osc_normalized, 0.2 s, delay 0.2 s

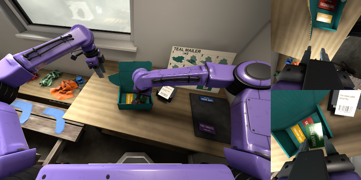R 471 -47 131, 24 -8 -97, -29 -96 1, 53. L 560 196 239, -1 -12 -99, -100 0 1, 33. Base. Head 0 52. Camera 126 0 635, 61 0 -79, 0 -100 0

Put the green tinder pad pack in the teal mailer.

[0.033, 0.131, -0.003, 0.002, -0.004, 0.114, -0.01, 0.000, 0.000, 0.000, 0.000, 0.000, 0.000, 0.29, 0.000, 0.000, 0.000, 0.000, 0.000]
